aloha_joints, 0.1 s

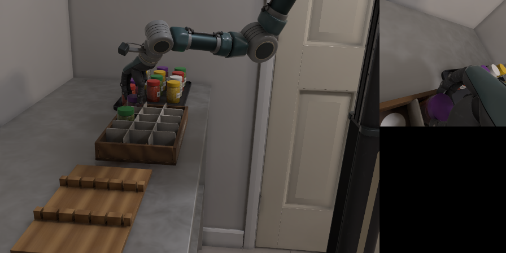R joints 21 15 -31 87 -13 -87 73, 566 -160 81, 1 0 -100, 70 -71 1, 40, tips 14 18 124, 24 72 125, 6 74 125, -11 43 56, -22 42 51. Torso joints 872. Base. Camera 316 1021 446, 6 -93 -36, -100 -8 3
[0.369, 0.261, -0.543, 1.518, -0.223, -1.516, 1.276, 0.42, 0.014, 0.018, 0.124, 0.024, 0.072, 0.125, 0.006, 0.074, 0.125, -0.011, 0.043, 0.056, -0.022, 0.042, 0.051, 0.872, 0.000, 0.000, 0.000]

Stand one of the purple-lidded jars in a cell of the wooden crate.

[0.371, 0.260, -0.543, 1.515, -0.220, -1.516, 1.274, 0.45, 0.014, 0.017, 0.124, 0.024, 0.075, 0.125, 0.006, 0.076, 0.125, -0.011, 0.043, 0.056, -0.021, 0.041, 0.052, 0.872, 0.000, 0.000, 0.000]
